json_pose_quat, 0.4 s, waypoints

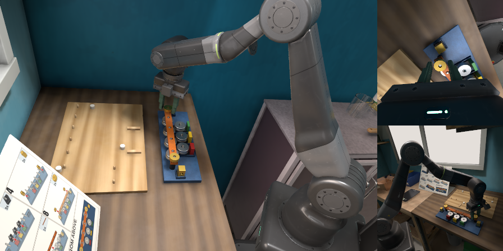R 598 -178 921, 0 0 -100, -100 -1 0, 38. Base. Camera 335 555 1509, 18 -75 -64, -92 -36 17
{"arm": {"position": [0.598, -0.178, 0.921], "rotation": [0.002, -0.710, 0.704, 0.000], "gripper": 0.038}, "base": [0.000, 0.000, 0.000]}

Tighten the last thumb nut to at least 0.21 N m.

{"arm": {"position": [0.599, -0.178, 0.921], "rotation": [0.002, -0.709, 0.705, -0.001], "gripper": 0.030}}
